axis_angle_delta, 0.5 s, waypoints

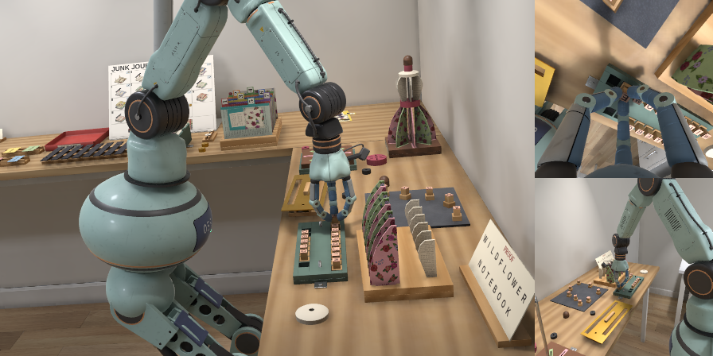R 394 -182 54, 1 5 -100, 9 -99 -5, 11, tips 0 -11 148, 13 7 147, -13 7 147. Base. Camera 525 -1549 604, -18 93 -31, 98 16 -11

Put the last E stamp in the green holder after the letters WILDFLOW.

position: -0.1 0.0 -1.3; rotation: 0.32 -0.26 0.91 0.2; gripper: 0.0; thumb: 0.0 0.2 -0.1; index: -1.0 -0.2 -0.4; middle: 1.0 -0.3 -0.5
base: 0.0 0.0 0.0
